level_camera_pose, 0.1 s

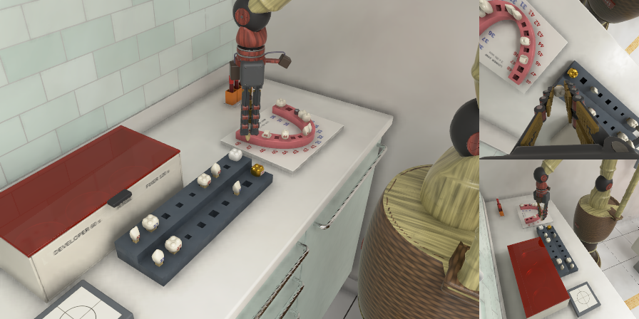R 25 564 949, -1 100 -1, 13 -1 -99, 22. Camera 710, 0 58 82, 100 0 0
R506641487499600499513499401022

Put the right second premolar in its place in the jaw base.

R517641501499600500495500400000
